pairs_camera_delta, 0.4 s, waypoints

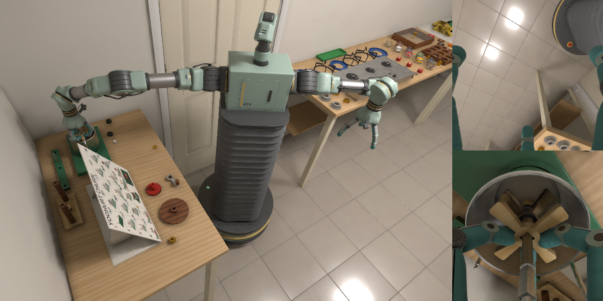R -690 -62 1352, -7 68 73, 76 52 -40, 15, tips 0 -22 132, 16 11 132, -5 4 132. L 579 -71 1249, -7 68 73, -100 -3 -7, 142, tips 0 82 147, 71 -41 147, -71 -41 147. Base. Camera 1113, 7 -68 -73

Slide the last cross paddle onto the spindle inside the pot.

R: position x=+0 y=+3 z=+3 grip=-15 thumb thumb_x=+0 thumb_y=+5 thumb_z=-3 index index_x=-8 index_y=-6 index_z=-6 middle middle_x=+4 middle_y=+0 middle_z=-2 | L: position x=+0 y=+0 z=+0 rotation rx=+0.0 ry=+0.0 rz=+0.0
